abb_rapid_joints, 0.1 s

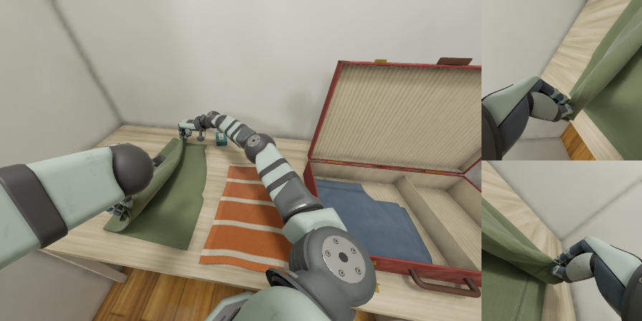R joints 97 31 54 32 -3 -35 -69, 768 -291 70, 41 25 -88, 76 44 48, 1, tips 12 29 104, 18 43 106, 2 42 105, -11 40 103. L joints 151 -9 57 97 68 -26 33, 472 5 152, 1 1 -100, -88 -48 -1, 0, tips 15 -29 105, 18 -41 105, 4 -40 105, -10 -38 103. Torso joints 553. Base. Head -43 43. Camera 115 -59 512, 53 -50 -69, -68 -73 0
T_ROB_R: MoveAbsJ [96.9,30.8,54.4,32.0,-2.7,-34.9,-68.5], vmax, fine, tool0;
T_ROB_R: g_MoveTo 1.0;
T_ROB_R: Set_thumb [11.8,29.3,104.5];
T_ROB_R: Set_index [17.9,43.3,105.8];
T_ROB_R: Set_middle [1.8,42.5,105.3];
T_ROB_R: Set_ring [-11.1,40.0,102.8];
T_ROB_L: MoveAbsJ [151.0,-9.3,57.1,97.3,68.0,-25.7,32.8], vmax, fine, tool0;
T_ROB_L: g_MoveTo 0.0;
T_ROB_L: Set_thumb [14.6,-29.1,104.7];
T_ROB_L: Set_index [18.0,-41.5,105.3];
T_ROB_L: Set_middle [4.1,-39.9,105.0];
T_ROB_L: Set_ring [-10.4,-38.0,102.5];
Set_torso [553.4];
Set_base [0.0,0.0,0.0];
Set_head [-43.1,43.1];

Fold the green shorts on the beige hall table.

T_ROB_R: MoveAbsJ [95.5,29.1,55.0,27.9,-2.8,-36.8,-68.2], vmax, fine, tool0;
T_ROB_R: g_MoveTo 0.0;
T_ROB_R: Set_thumb [18.4,69.4,80.2];
T_ROB_R: Set_index [15.2,18.8,92.0];
T_ROB_R: Set_middle [4.8,30.3,98.0];
T_ROB_R: Set_ring [-10.4,38.6,102.6];
T_ROB_L: MoveAbsJ [150.6,-9.2,56.3,96.4,67.4,-25.4,31.5], vmax, fine, tool0;
T_ROB_L: Set_thumb [19.1,-68.7,80.6];
T_ROB_L: Set_index [14.2,-16.5,90.4];
T_ROB_L: Set_middle [4.3,-28.5,98.0];
T_ROB_L: Set_ring [-10.4,-38.6,102.5];
Set_base [-5.3,-4.3,0.5];
Set_head [-42.9,43.1];
